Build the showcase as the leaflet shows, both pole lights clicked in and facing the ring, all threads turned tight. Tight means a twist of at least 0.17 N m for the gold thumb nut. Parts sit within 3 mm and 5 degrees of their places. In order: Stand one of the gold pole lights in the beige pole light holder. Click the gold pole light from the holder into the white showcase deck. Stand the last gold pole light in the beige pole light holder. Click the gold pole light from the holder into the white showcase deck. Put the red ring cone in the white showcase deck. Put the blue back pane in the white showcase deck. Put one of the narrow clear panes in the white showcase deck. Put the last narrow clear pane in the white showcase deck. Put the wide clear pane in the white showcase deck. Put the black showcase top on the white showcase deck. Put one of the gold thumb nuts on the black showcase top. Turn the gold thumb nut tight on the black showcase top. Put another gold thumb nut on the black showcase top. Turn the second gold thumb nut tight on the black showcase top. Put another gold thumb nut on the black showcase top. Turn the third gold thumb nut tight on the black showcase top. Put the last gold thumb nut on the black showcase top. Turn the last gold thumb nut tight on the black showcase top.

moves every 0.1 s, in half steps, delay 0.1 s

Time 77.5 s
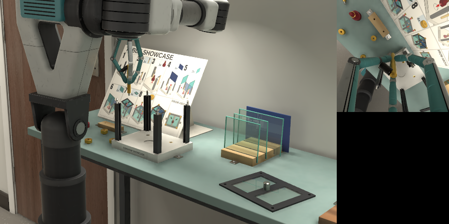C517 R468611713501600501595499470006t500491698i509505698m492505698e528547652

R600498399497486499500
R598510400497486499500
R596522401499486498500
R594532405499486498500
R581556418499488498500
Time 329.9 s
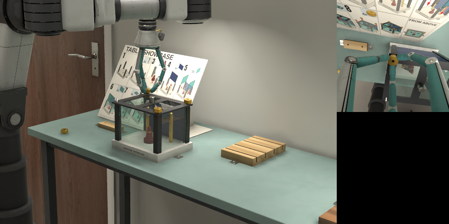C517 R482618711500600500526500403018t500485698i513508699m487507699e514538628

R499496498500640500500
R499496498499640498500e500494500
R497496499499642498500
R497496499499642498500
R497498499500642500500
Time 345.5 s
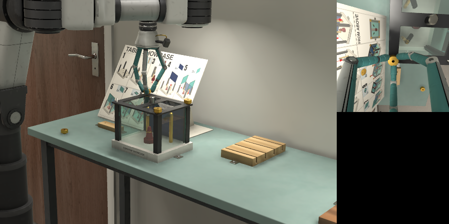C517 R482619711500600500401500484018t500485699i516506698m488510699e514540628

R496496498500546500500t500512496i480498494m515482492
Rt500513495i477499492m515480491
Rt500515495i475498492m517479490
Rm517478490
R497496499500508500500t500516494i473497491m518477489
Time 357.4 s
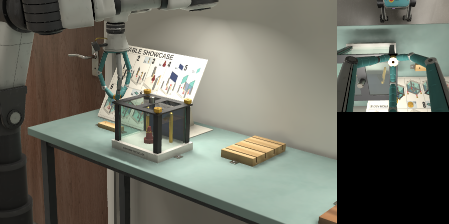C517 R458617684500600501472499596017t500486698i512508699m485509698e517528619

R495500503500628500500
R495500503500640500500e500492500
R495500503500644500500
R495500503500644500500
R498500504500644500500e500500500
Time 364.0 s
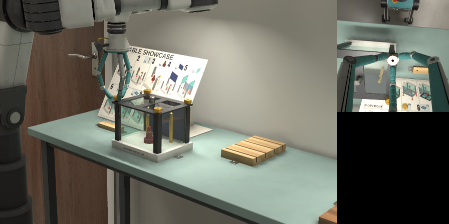C517 R459617685500600500462500592026t500481700i517510700m483510699e516529620

R497500499500512500500t500506497i493496497m507496497
R496498500500530500500t500513495i484491493m515491494e501492494
R496498500500552500500t500519493i477487490m522487491
R497496502499586498500
R496496500499614498500t500515495i481489492m517491493
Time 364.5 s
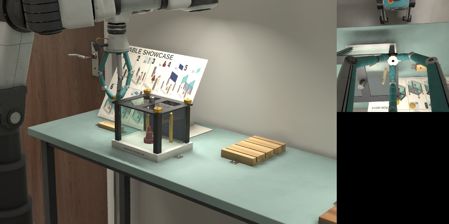C517 R459618685499600500484500599018t500484698i514508699m487507698e516528620

R496496500499632498500t500516494i479488491m519490492
R496498500500638500500t500511496i485491494m513493495e504496491
R497498502500640500500
R497496502500640500500t500512496i484490493m515493494
R497498502500640500500t500515495i481489492m517491493
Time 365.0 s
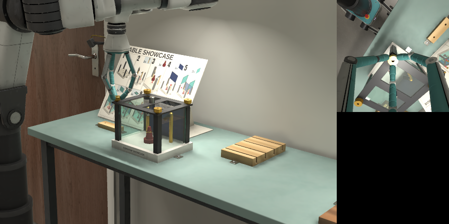C517 R459618685500600500574500567018t500484698i514507699m487507698e516528620

R497498502500640500500t500517495i479488492m520490492e500494496
R498496501499640498500t500518494i478488491m521489491
R498496501499642498500
R497498502499642498500t500517494
R498498501500642500500e500496496
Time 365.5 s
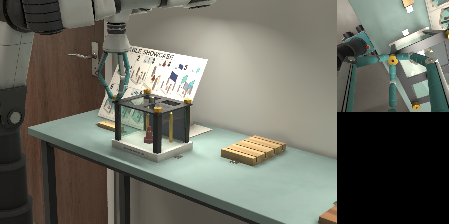C517 R458618685500600500595500468018t500484698i513508698m487507698e516527620

R498498501500640500500
R498496501500640500500
R498496501500640500500e502492492
R498498501499642498500i478486491m522490491
R497498499499642498500
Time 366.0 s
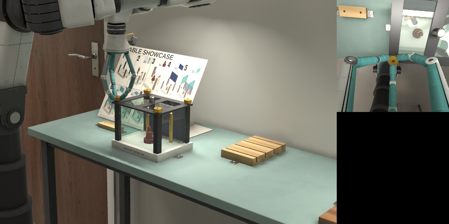C517 R458618685499600500528500404018t500485698i513508699m487507698e516526620

R497498499499642498500e499492498
R499498498500640500500t500513496i481488492m518491493
R497498499500640500500t500510498i484490494m514493495
R497498499500640500500e501494494
R497498499500640500500t500511497i484491494
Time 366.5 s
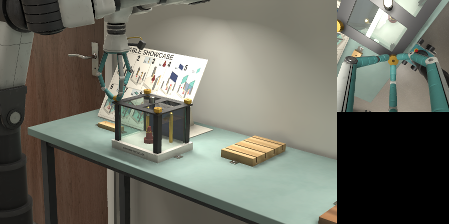C517 R458618685500600500422500437019t500484699i514507699m487508698e516524620

R497498499500640500500e500488496
R497498499498642501500i483492493m513491494
R497498499498642501500
R496498500498634501500t500512496i482492493m514490494
R496498500500594500500e497490499
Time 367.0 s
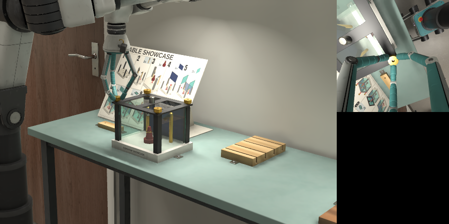C517 R459618685500600500407500538019t500484699i515507699m487509698e515522620

Rt500513496i481491493m515490494
hold
Rt500511497i483492494m514493495
R497498499500500500500t500512496i482491493m515492494
Rt500510497i486493495m512494496
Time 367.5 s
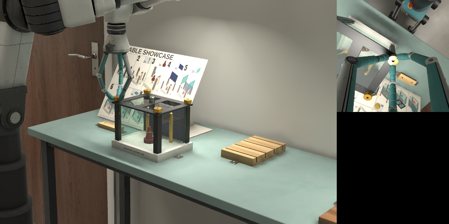C517 R459618685500600500423500564018t500484699i514508699m487507698e515520621

R496498500500496500500t500503499i495497499m504498499
R496498500500486500500t500499500i501500500m499500500
R496498500500450500500t500499500m499500500
R497498499500408500500t500499500i502501500m499501500
R497498499500378500500t500498500i502501500m499502500
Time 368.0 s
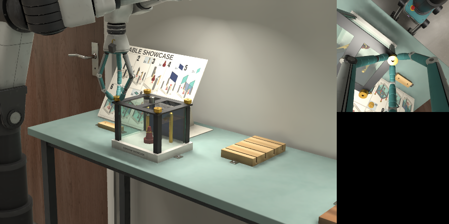C517 R458618685499600500413500550022t500482699i515509699m485507699e515521621

R497498499502368499500t500497500i503501500m498502500
R497498499502366499500e503508493
R497498499502364499500t500498500i502501500m498501500
R497498499500364500500i501501500m498501500
R496498500500364500500t500499500e502508496
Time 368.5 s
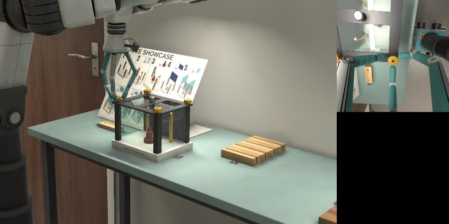C517 R459618685500600500417500445030t500479699i519510699m482510699e515524620

R497498499502364499500t500499500
R496498500502364499500i500501500
R497498499502364499500e503508493
R497498499500364500500
R498498501500364500500m499501500
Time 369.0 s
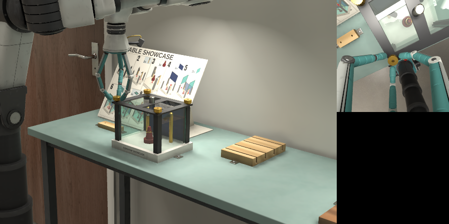C517 R459618685500600500505500400031t500478699i519511699m481511699e516525620

R497498499500364500500e503506493
R497498499500364500500
R497498499502364499500
R496498500500366500500
R496498500500366500500e505504492
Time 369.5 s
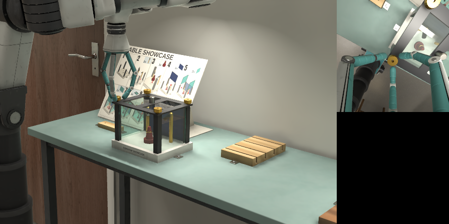C517 R459618685500600500583500444032t500478699i519511699m480511699e516526620

R497498499500364500500
R497498499500364500500
R497498499500364500500e503506493
R497498499500364500500
R497498499500364500500
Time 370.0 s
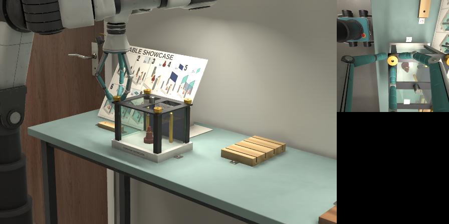C517 R459618685500600500591500542032t500478699i519511699m480511699e516527620

R496498500501364502500e501504494
R497498499500364500500
R498498501500366500500
R497500499500366500500
R497498499500372500500
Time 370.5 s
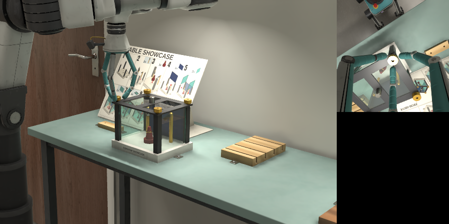C517 R459618685500600500511500599032t500478699i519511699m480511699e516528620

R497498499500410500500e503502493
R496498500500454500500
hold
hold
hold
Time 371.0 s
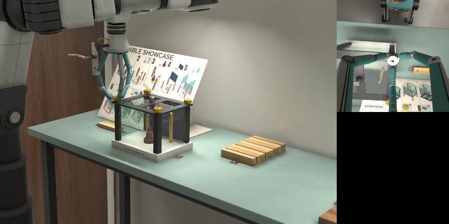C517 R459618685500600500462500593032t500478699i519511699m480511699e516529620

Rt500502500i498499500m501499500
R497498499502502499500t500504500i496497500m503498500
R497498499502506499500t500504500
R497498499500512500500t500504500i496498500m503498500
R497498499500530500500t500503500i498499500m503498500
R497498499500552500500
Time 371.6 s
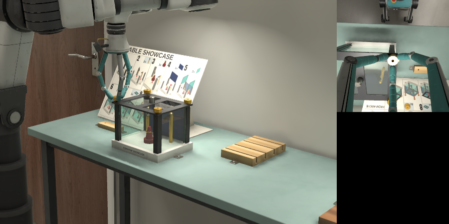C517 R459618685500600500469500595022t500483699i515509700m484509699e516529620

R497498499500586500500t500503499i495497498m503498499
R497498499500614500500t500508497i488494496m509495497e501498494
R496498500500632500500t500513495i481491493m515491494
R497498502500638500500t500513495i481491493m515492494e501492494
R497498502500640500500
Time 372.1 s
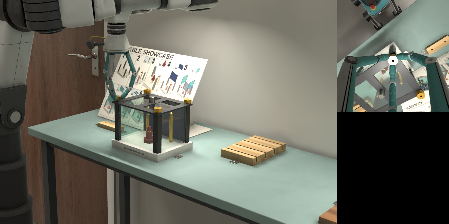C517 R459618684500600500549500587018t500484698i514508699m486507698e516528620

R498496501500640500500t500513496i481489493m516492494
R498496501500640500500t500515495i479488491m519491493e500492496
R498496501500640500500t500517494i477487490m521490491
R497498502500640500500
R497498502500642500500
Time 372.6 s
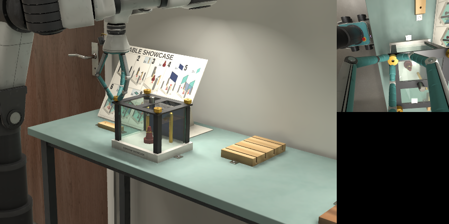C517 R458618684500600500600500500018t500485698i514508699m486507698e516527620

R498496501500642500500e501496494
R498496501500642500500
R498496501500640500500e500490496
R498498501500640500500
R498498501500640500500
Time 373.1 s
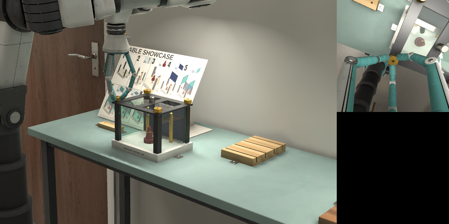C517 R458618685500600500548501412018t500485698i513508699m486507698e516526620

R498498501498640501500e501494494
R498496501498640501500
R498496501497640499500i477486489m522491491
R497498499499642498500
R497498499499642498500e499490498
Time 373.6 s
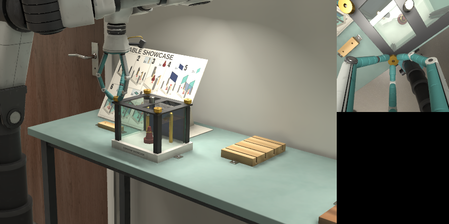C517 R459618685500600500447500415018t500485698i514508699m487508698e516525620

R497498499500640500500
R497496499500640500500t500513496i480489491m517492493
R497496499500640500500t500510497i483491493m513494495
R496498498500640500500i482491493e500490496
R496498498500640500500
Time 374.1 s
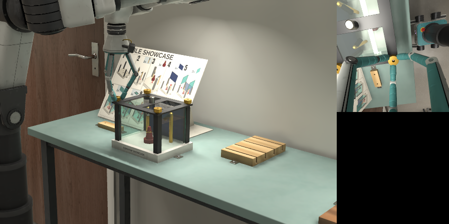C517 R459618685500600500400500506018t500485698i515508699m487508698e515523620

R497498499500634500500
R496498500498594501500
R496496500500548500500
hold
hold
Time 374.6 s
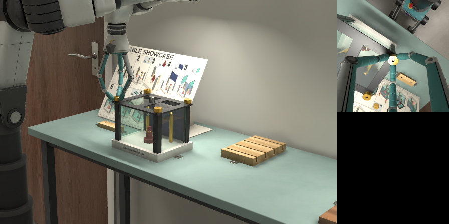C517 R459618685500600500423500563018t500485698i514508699m487508698e515522620

hold
R496498500500498500500t500509497i485493494m511495496
R496498500500486500500t500503499i495498498m504498499
R496498500500448500500t500499500i501500500m499500500
R497498499500408500500t500499500i501501500m499501500e501502494
R497498499500380500500t500499500i502501500m499502500
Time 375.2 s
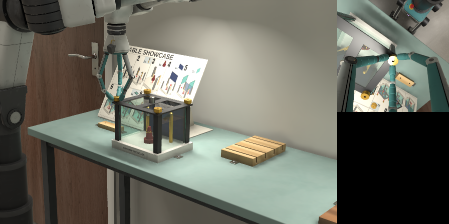C517 R459618685500600500416499555020t500483698i515509699m485507698e515522620

R497498499499368498500t500498500i502501500m499502500
R497498499502364499500t500498500i502500500m499502500
R496498500502364499500m499501500
R497498499500364500500t500498500i502501500m498501500e503504493
R497498499500364500500t500498501m498501501
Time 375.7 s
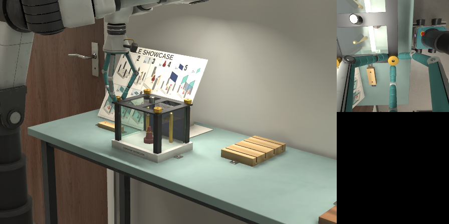C517 R459618685499600500407500462026t500481699i518510699m484510699e516524620

R497498499500364500500t500498501m498501501
R497498499502364499500t500498501m498501501
R497498499502364499500t500499500
R496498500502364499500e505506492
R496498500500366500500
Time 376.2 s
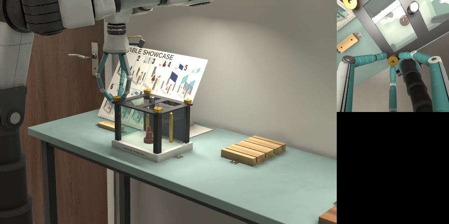C517 R459618685500600500495500400032t500478700i519511699m481511700e516526620

R497498499500366500500
R497498499500364500500e503506493
R497498499500364500500
R497498499502364499500
R497498499500364500500e503504493
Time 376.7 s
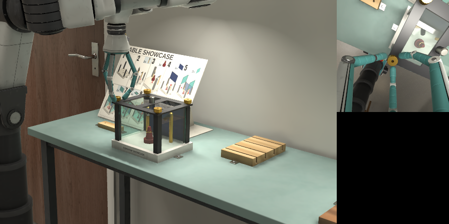C517 R459618685500600500583500444032t500478699i519511699m481511700e516527620

R497498499500364500500
R498498501500364500500
R496498500501366502500
R497498499500366500500e503504493
R497498499500364500500
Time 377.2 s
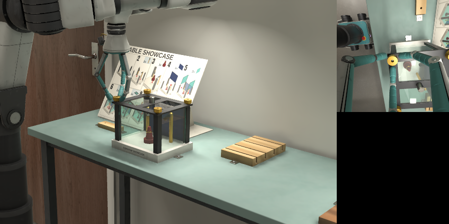C517 R459618685500600500591500542032t500478699i519511699m481511700e516528620

R497498499502364499500
R496498500500364500500
R497498499500364500500e503504493
R498498501500364500500
R496498500500372500500
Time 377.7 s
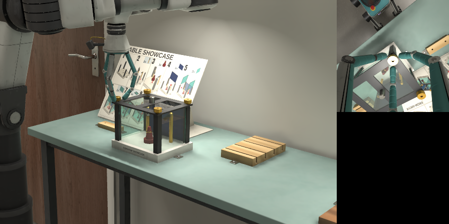C517 R459618685500600500511500599032t500478699i519511699m481511700e516529620

R496498500500410500500
hold
R497498499
hold
hold
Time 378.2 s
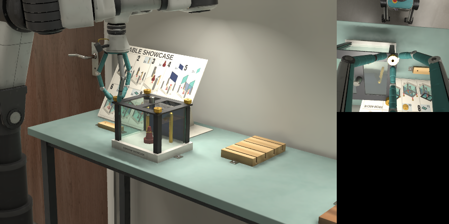C517 R459618685500600500462500592032t500478699i519511699m481511700e516529620

Rt500503500i498499500m503498500
R497498499500502500500t500505500i496498500m505497500
R497498499500506500500
R497498499500514500500t500504500i496498500m503498500
R496498500500530500500t500503499i496498499m505497498e501492494
R496498500500552500500t500508497i490494496m511493495
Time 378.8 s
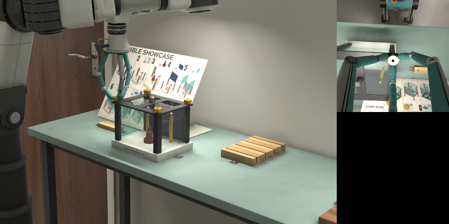C517 R459618685500600500465500594022t500483699i516509699m485509700e517529619

R496498500500584500500t500513496i484491494m517490493
R496498500499614498500t500512496
R496498500499632498500t500513496i483492494m517490494
R496498500499638498500t500515495i481491493m519488492e501496497
R496496500500640500500t500516494i478489491m521487491
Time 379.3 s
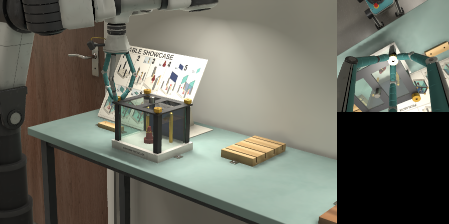C517 R459618685500600500539500592018t500484699i514507699m487508699e516528620

R496496500500640500500t500517494m522487491
R497498502500642500500m523488490e501496494
R497498502500642500500i478488491
R497498502499640498500
R497498502499640498500e503494493
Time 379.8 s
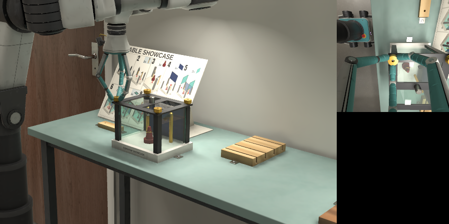C517 R458618684499600500599501510018t500485698i514508698m487507699e516527620

R498498501500640500500
R498496501502642499500
R498496501500642500500e502494492
R498498501499640498500
R498498501499640498500
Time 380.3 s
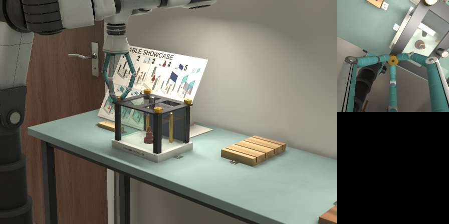C517 R458618684499600500557501418018t500485698i514508699m487508699e516526620

R498498501499640498500e499492498
R500498500500642500500
R500498500500642500500
R500498500500642500500
R499498498500640500500e500492496
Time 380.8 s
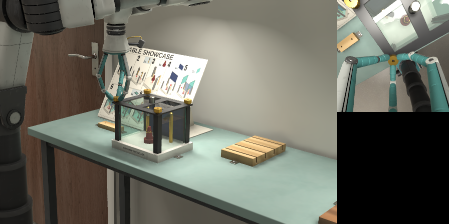C517 R458618685500600500465500406018t500485698i514508699m487508699e516525620

R499498498500640500500
R497498499498640501500
R497498499498640501500e499492498
R497498499497640499500
R496498498499640498500
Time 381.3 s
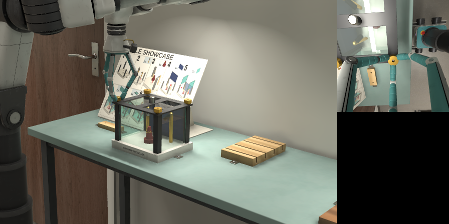C517 R459618685499600500401499485018t500485698i514508699m487508699e516523620

R496498498500634500500
R496498498500594500500
R497498499500548500500
hold
hold
